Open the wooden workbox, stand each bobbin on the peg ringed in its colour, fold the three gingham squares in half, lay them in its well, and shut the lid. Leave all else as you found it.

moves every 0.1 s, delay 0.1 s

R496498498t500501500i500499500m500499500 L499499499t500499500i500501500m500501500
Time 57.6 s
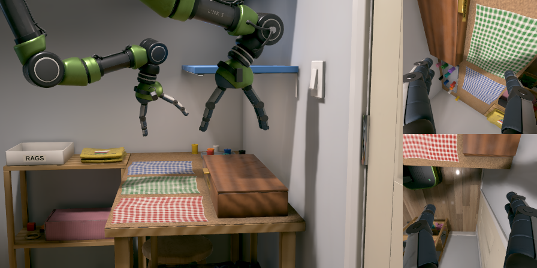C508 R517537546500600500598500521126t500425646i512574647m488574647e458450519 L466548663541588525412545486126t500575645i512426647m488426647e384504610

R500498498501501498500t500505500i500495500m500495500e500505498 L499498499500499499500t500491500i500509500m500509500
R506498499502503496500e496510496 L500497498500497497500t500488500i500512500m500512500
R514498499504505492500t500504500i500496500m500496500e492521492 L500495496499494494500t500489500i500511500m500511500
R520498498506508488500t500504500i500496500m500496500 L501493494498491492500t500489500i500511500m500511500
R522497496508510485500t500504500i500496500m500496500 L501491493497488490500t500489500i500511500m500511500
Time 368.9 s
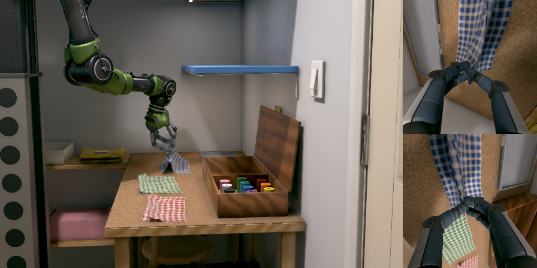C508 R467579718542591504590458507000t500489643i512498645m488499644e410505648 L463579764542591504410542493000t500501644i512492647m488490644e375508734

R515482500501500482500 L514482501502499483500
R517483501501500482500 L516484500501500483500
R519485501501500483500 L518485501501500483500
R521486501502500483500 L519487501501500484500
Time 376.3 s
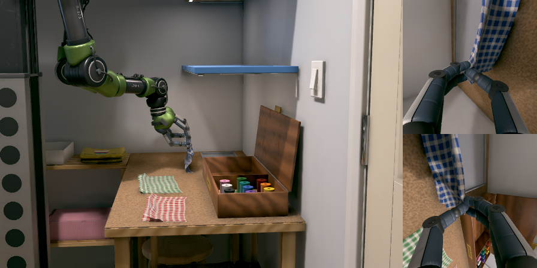C508 R482574719574567507567426506000t500489643i512498645m488499644e406506645 L478574766573568507433574494000t500501644i512492647m488490644e370507731

R480511498500501504500 L480511497500500504500
R477511497500500504500 L477510497500500504500
R476509497500500505500 L476509497500500505500
R476508497500500505500 L476507497500500505500
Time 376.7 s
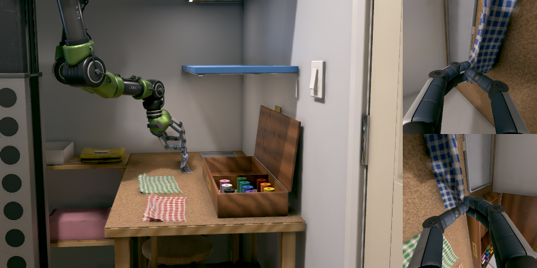C508 R476578718571570506570429506000t500489643i512498645m488499644e404507644 L472578765571571506430571494000t500501644i512492647m488490644e367507730

R476507498500500506500 L476507497500500506500
R476507498500500507500 L476507497499500506500
R476507497499500507500 L476506498499500507500
R476507497499500508500 L476507498499500508500
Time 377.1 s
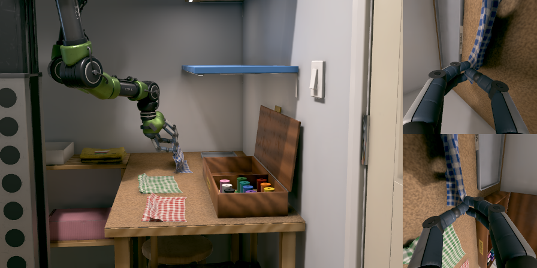C508 R469580718566575506574434506000t500489643i512498645m488499644e403507642 L465580764566575506425566493000t500501644i512492647m488490644e364506728

R476507497499500508500 L476507498500500508500
R476508498500500509500 L476508497500500509500
R477510498500500509500 L477510497499500509500
R478512498500500509500 L478511497499500509500
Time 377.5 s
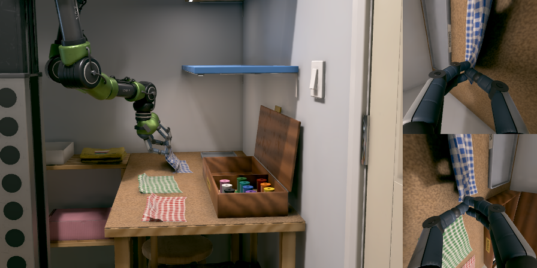C508 R462583717561579505579439507000t500489643i512498645m488499644e402507642 L458583764560580506421561493000t500501644i512492647m488490644e363506727

R479513497499500509500 L479513497499500509500
R481514498499500508500 L481514498499500509500
R482516498499500508500 L482516498500500508500
R483517498500500508500 L483517498500500508500
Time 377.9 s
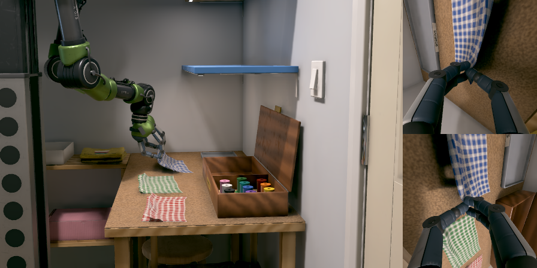C508 R456587716553585505585447507000t500489643i512498645m488499644e402507642 L452587763552585505415553492000t500501644i512492647m488490644e362506727

R484518498500500508500 L484518498500500508500
R485519498500500508500 L485518498499500508500
R488517499500500507500 L488517499499500507500
R490514499500500506500 L490514499499500506500
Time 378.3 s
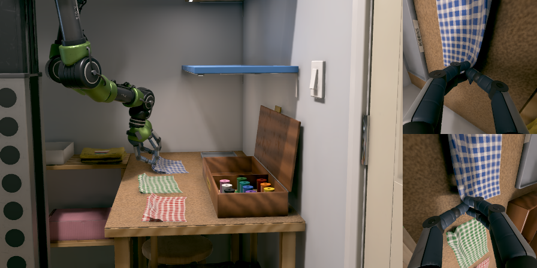C508 R450593716545589504589455507000t500489643i512498645m488499644e403507643 L446593763544590504411544492000t500501644i512492647m488490644e364506727

hold
R496504499
hold
hold
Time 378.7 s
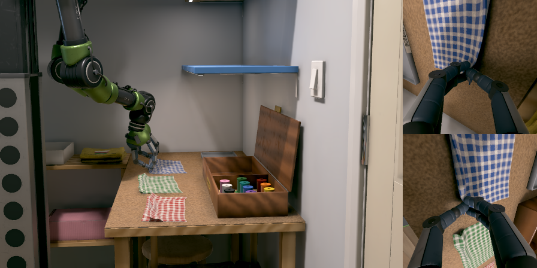C508 R448596716541591504591459507000t500489643i512498645m488499644e403507644 L444596763540591503409540492000t500501644i512492647m488490644e365506728

hold
R498499499499500501500i500484490m500486492 L497500499i500523488
R496500499499499502500t500513494i500493495m500494496 L496500499500500501500t500487491i500515492m500507497
R494500499499499503500t500499500i500510500m500510501 L493501499500500502500t500506498i500499497m500497500
R493500499499499503500t500490502i500515500m500515501 L492501499500500503500t500519501i500488499m500490502
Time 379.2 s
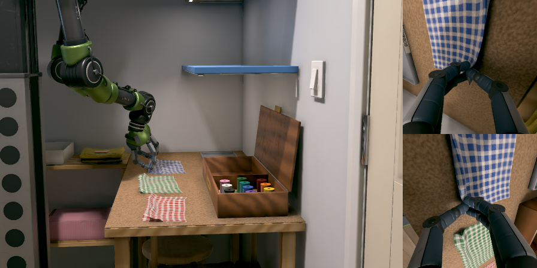C508 R448596716540592503591460508000t500489643i512498645m488499644e404507644 L444596763540592503409540492000t500501644i512492647m488490644e365506728

R492500499500500504500t500487503i500522501m500521502 L492500498500500504500t500520502i500485500m500488503
R492500499500500505500i500518502 L492500498500500505500t500517502
R491500498500500506500t500495501i500510501m500509501 L491500498500500506500t500507501i500494501m500496501
R491500498499500506500 L491500499500500506500i500499500
